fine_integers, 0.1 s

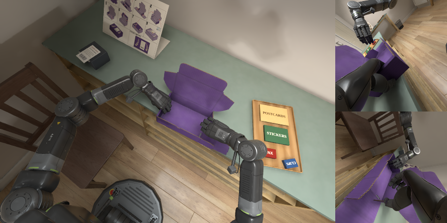R 634 -137 900, 48 19 -86, -20 98 10, 36, tips 15 21 124, 21 73 125, 4 73 125, -12 73 121, -27 74 109. L 623 122 820, 10 -14 -98, 6 99 -13, 3, tips 16 -44 122, 21 -63 125, 4 -61 124, -12 -60 121, -27 -60 109. Base. Camera 319 -62 1602, 37 18 -91, 54 -84 5
63386,-13741,89998,-2235,26068,2037,3637,1468,2132,12447,2056,7254,12511,441,7284,12485,-1231,7309,12144,-2746,7449,10934,62335,12217,82010,807,30268,-2084,270,1631,-4419,12246,2123,-6271,12466,417,-6107,12374,-1192,-5979,12133,-2663,-6012,10902,0,0,0

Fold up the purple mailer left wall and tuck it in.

64802,-14909,89618,-4505,25769,2194,3649,1486,2166,12444,2054,7258,12509,439,7344,12490,-1229,7313,12141,-2751,7463,10934,62342,12201,81936,791,30296,-2100,0,1931,-7619,10246,2011,-4191,11588,463,-5046,11946,-1160,-5642,12024,-2763,-5912,10902,-2,-2,3
